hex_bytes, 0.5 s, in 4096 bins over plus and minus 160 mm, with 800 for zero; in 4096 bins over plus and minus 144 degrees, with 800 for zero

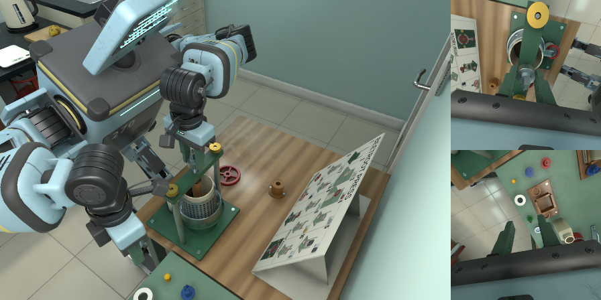R -193 540 294, 1 100 -1, 67 -1 -74, 42. L -91 540 526, 0 100 0, -80 0 60, 31. Base. Camera 1578, -2 69 72, 100 3 0

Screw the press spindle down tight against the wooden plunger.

8008008008008008009F57F880880D808801B5AFFF800800800
